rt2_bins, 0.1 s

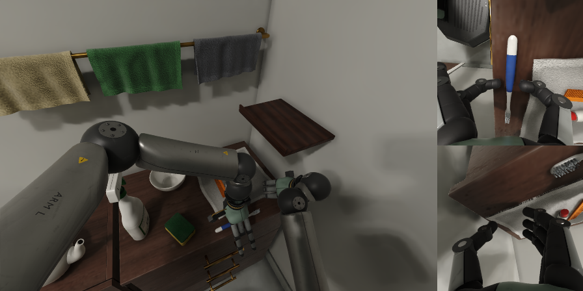R 510 -292 52, 54 9 -84, 4 99 13, 45, tips 0 -32 145, 23 30 147, 0 30 146, -23 30 147. L 423 -106 8, 1 1 -100, 96 27 1, 29, tips 0 24 129, 23 -102 129, 0 -23 131, -23 -103 129. Base. Head -8 42. Camera 137 -13 658, 73 -10 -67, -14 -99 0

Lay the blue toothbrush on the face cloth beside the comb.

0 128 128 128 128 128 128 165 128 128 128 128 128 128 128 128 128 128 128 128 128 128 127 128 128 129 197 128 128 128 128 128 128 128 128 128 128 128 128 128 128 128 128 128
